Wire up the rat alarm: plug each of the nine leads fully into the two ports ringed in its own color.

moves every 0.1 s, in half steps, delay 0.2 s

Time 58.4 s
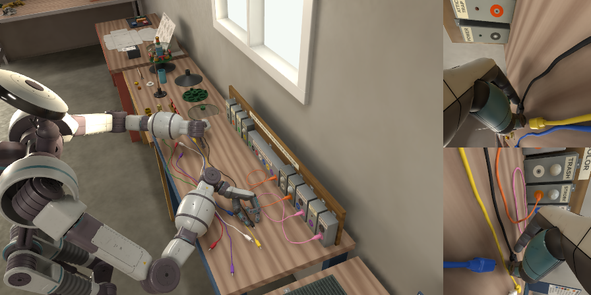C538 R516796503529563428594497535010t521537653i523579655m509554593e430778430 L447794674445563555431503427010t521463653i523420655m508446593e347754648

R496504499t500504500i500495500 L500504500500498498500t501495500i501506500
Ri501494500
R498504499i501493500 Lt501494500i501507500
Rt500503500i501492499 Lt501495500i501508500
Rt500503500i501491499 Lt500495500i501509499
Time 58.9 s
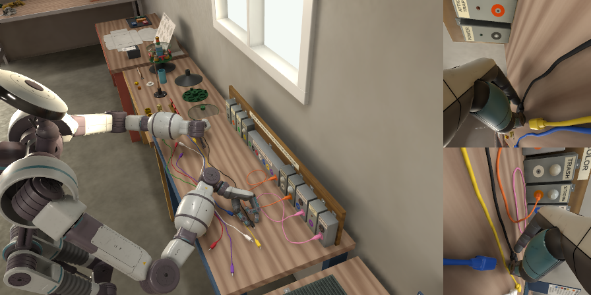C538 R515796503529563428593497535007t521539653i523578656m509554593e430778430 L448794674445564554432504427006t521460653i523422656m508446593e347754648

Ri501491499 L498506500t500495500i501510499
Rt500503500i501491499 Lt500499499
R500498500t500499500i501495498 L498498500499500502500t501494498i502512497m500500499
R500490500t501505499i502490497m500500499 L498490500t502489496i503516494m500501496
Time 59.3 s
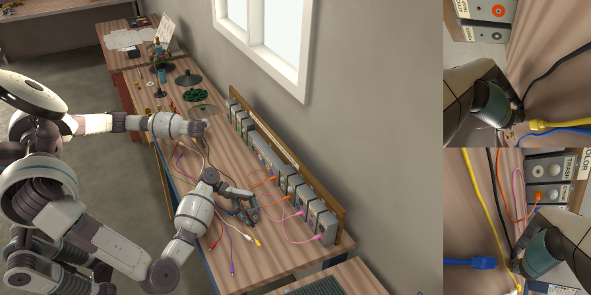C538 R515795503530563428593497535001t521542653i524574656m509554593e430778430 L448794674445564555432504427000t521456654i523425657m508446593e347754648

R500474500t501511497i502488496m500499496e512486497 L500474502t502484495i503517494
R500464498t501510498i501493498 L500464500t502487496i502511496m500500496
R500474498t501507498i501494498m500500496 L500474500t501492498i501508498m500500496
R500492500m500500496 Lm500500496
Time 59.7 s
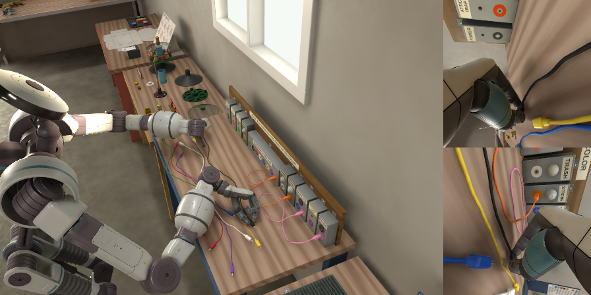C538 R515793503529563428593497535000t521541653i525570655m509554591e431777429 L448791674445563554432503427000t521456653i524429656m508446590e347753649

Rm500500496 L500500500t502492498m500500496
Rm500500496 Lm500500496
L500500500
Rm500500496 Lm500499497
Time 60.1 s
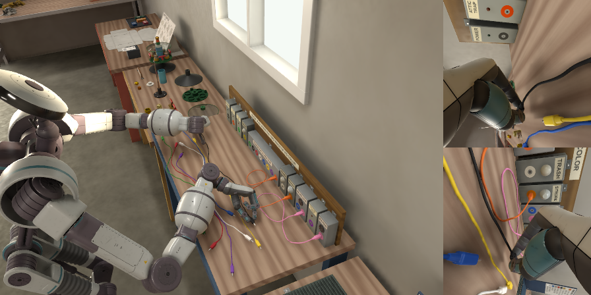C538 R515790502529563428594497535000t521542653i525571655m509554586e432775429 L447788674445563554432503427000t521456653i524428656m508446585e347752649

R499490502500496500500 L502492500500508500500
R498472509500492500500 L506478501500520500500e476480520
R496456524500484500500t502507498m500502498 L507470504500530500500e464472527
R493452545500476500500 L506472507500536500500i501509497m500499499e456472529
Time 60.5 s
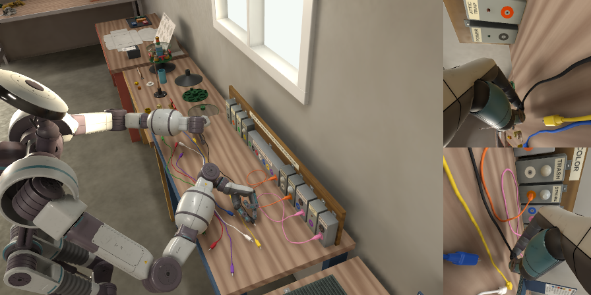C538 R515789503530563428593497536000t521542653i525571655m509554582e432775429 L448788674446563555430503429000t521456653i524428656m508445581e346751650

R489462563500472500500 L508478506500538500500t502490497i502511497m500499498e451474526
R488480575500470500500 L511484510500538498500t502488496i502512496e452476524
R489492579500468500500 L515488513498536499500t502487496i502513496e452474524
R489500579500468500500t502508498i501492498 L517492512498538500500t502486496i502515495
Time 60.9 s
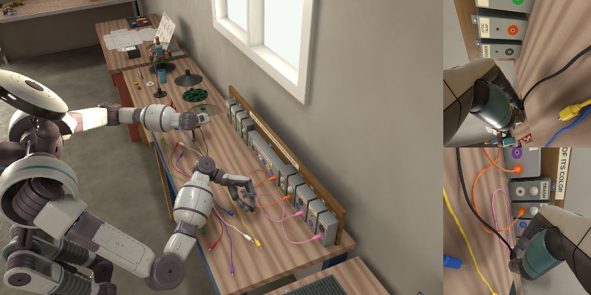C538 R514780512541563434586497551001t521542653i525571655m509555580e435772430 L450782675461563568414503448000t521456653i524428656m508444580e338746656

R489498579502470500500t502510497i501491497 L518492514500538500500t503484495i503516494
R487500579502470500500t502511497i501490497m500500499 L516496515500538498500
R486502578500468500500t502512496i502488496e506494517 L516498517498538499500t503485495
R486502578500468502500t502514496i502487496e510490516 L516498517500538498500
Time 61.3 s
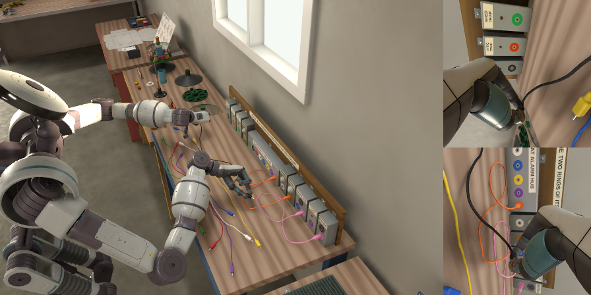C538 R512779530555563445572497569001t522542653i524571656m509556580e437772436 L455779678481562576404503474000t521456653i524429656m508444579e329740660

R489500579502468501500i502486495e509492518 L516500517500538498500
R489502579502468500500e507494521 L516502517498540500500
R490500577502468500500 L519500518498540500500
R488500577502468500500 L517500520500538498500
